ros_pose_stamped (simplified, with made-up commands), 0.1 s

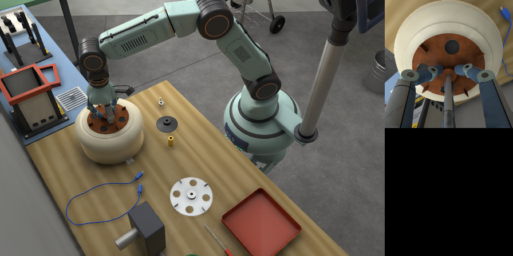R 494 -188 139, 0 0 -100, 92 39 0, 24, tips 0 -20 146, 17 10 146, -18 10 146. Base. Camera 720 540 955, -41 -49 -77, -80 60 4
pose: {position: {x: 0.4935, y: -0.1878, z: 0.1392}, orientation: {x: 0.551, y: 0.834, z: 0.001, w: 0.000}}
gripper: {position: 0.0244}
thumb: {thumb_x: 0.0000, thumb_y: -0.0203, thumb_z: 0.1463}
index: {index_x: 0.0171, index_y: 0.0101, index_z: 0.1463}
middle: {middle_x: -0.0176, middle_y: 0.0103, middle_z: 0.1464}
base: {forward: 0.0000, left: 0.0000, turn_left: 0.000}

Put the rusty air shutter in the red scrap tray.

pose: {position: {x: 0.4934, y: -0.1878, z: 0.1393}, orientation: {x: 0.551, y: 0.834, z: 0.001, w: 0.000}}
gripper: {position: 0.0080}
thumb: {thumb_x: 0.0000, thumb_y: -0.0038, thumb_z: 0.1386}
index: {index_x: -0.0018, index_y: -0.0014, index_z: 0.1349}
middle: {middle_x: 0.0030, middle_y: -0.0014, middle_z: 0.1346}
base: {forward: 0.0001, left: 0.0001, turn_left: 0.000}
